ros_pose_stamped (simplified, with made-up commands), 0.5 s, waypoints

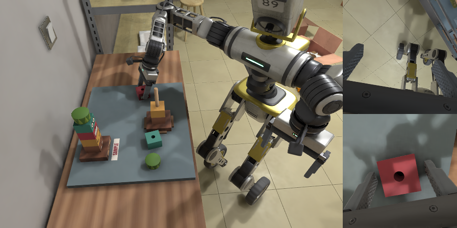R 383 -353 49, 32 -11 -94, -35 -94 -1, 76. L 385 285 231, 0 0 -100, 0 -100 0, 110. Camera 812 348 742, -44 -53 -73, -75 66 -2
right_pose: {position: {x: 0.3830, y: -0.3526, z: 0.0485}, orientation: {x: 0.969, y: -0.178, z: 0.170, w: 0.028}}
right_gripper: {position: 0.0759}
left_pose: {position: {x: 0.3846, y: 0.2854, z: 0.2308}, orientation: {x: -1.000, y: 0.000, z: 0.000, w: 0.000}}
left_gripper: {position: 0.1100}

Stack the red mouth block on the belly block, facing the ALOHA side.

right_pose: {position: {x: 0.3830, y: -0.3523, z: 0.0445}, orientation: {x: 0.968, y: -0.181, z: 0.170, w: 0.028}}
right_gripper: {position: 0.0423}
left_pose: {position: {x: 0.3846, y: 0.2852, z: 0.2307}, orientation: {x: -1.000, y: 0.000, z: 0.000, w: 0.000}}
